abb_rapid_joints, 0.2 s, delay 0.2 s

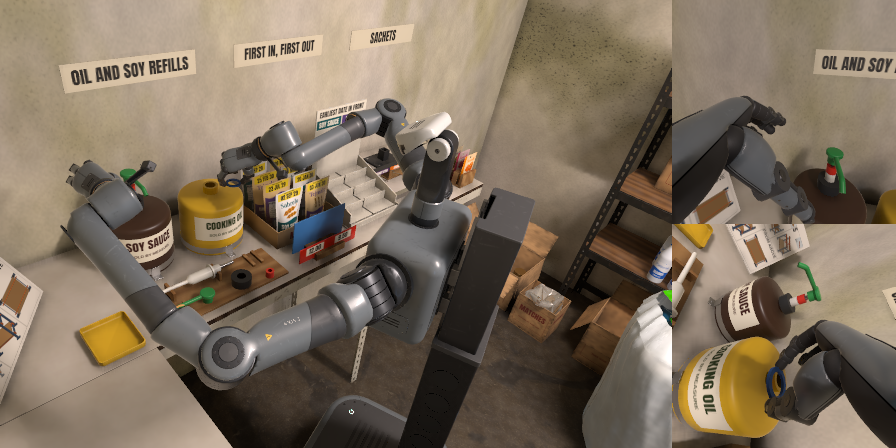R joints 100 66 -85 121 58 -60 38, 609 -56 247, 40 -29 -87, 71 69 9, 24, tips 16 16 124, 25 68 125, 6 45 64, -13 42 57. L joints 47 73 -17 79 -80 47 -157, 687 276 365, 37 -67 -65, -92 -17 -35, 96, tips 17 13 122, 29 -106 123, 6 -107 125, -18 -107 121. Torso joints 573. Base. Camera -117 908 957, 31 -76 -57, -89 -45 11
T_ROB_R: MoveAbsJ [99.8,65.8,-85.1,120.6,57.6,-60.3,37.7], vmax, fine, tool0;
T_ROB_R: g_MoveTo 24.2;
T_ROB_R: Set_thumb [16.3,15.9,123.6];
T_ROB_R: Set_index [25.5,68.4,124.7];
T_ROB_R: Set_middle [5.6,44.9,63.7];
T_ROB_R: Set_ring [-13.5,42.2,57.0];
T_ROB_L: MoveAbsJ [47.3,72.8,-17.4,78.9,-79.5,46.6,-157.3], vmax, fine, tool0;
T_ROB_L: g_MoveTo 96.0;
T_ROB_L: Set_thumb [16.9,12.6,122.0];
T_ROB_L: Set_index [29.1,-106.0,123.5];
T_ROB_L: Set_middle [5.6,-106.9,124.6];
T_ROB_L: Set_ring [-18.0,-107.0,121.0];
Set_torso [572.6];
Set_base [0.0,0.0,0.0];

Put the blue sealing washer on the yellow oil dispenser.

T_ROB_R: MoveAbsJ [98.6,58.5,-87.5,103.8,58.5,-55.3,32.0], vmax, fine, tool0;
T_ROB_R: g_MoveTo 8.8;
T_ROB_R: Set_thumb [18.2,26.6,122.6];
T_ROB_R: Set_index [24.6,58.6,122.3];
T_ROB_R: Set_middle [5.6,44.9,63.6];
T_ROB_R: Set_ring [-13.4,42.3,56.9];
T_ROB_L: MoveAbsJ [47.1,72.9,-17.3,79.0,-79.5,46.6,-157.4], vmax, fine, tool0;
Set_torso [573.4];
Set_base [-0.2,0.0,0.0];
